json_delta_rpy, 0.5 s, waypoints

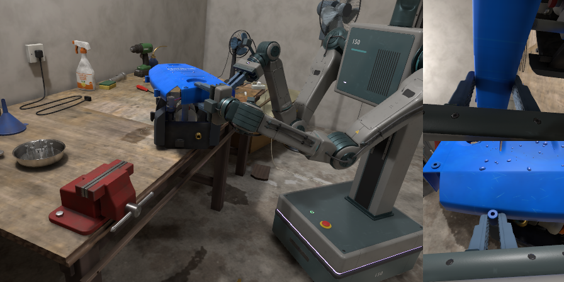R 599 -184 817, 79 17 -60, 20 -98 -1, 14. L 767 -69 827, 35 -93 5, 0 -6 -100, 51. Camera 1095 790 1087, -37 -83 -41, -92 38 8

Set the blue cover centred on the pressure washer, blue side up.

{"right": {"position": {"x": -15.1, "y": -79.2, "z": -6.7}, "rotation": {"roll": -0.6, "pitch": -0.6, "yaw": -15.7}, "grip": 0.00}, "left": {"position": {"x": 9.8, "y": -128.9, "z": -6.8}, "rotation": {"roll": -0.6, "pitch": -1.4, "yaw": -15.3}, "grip": 0.37}}
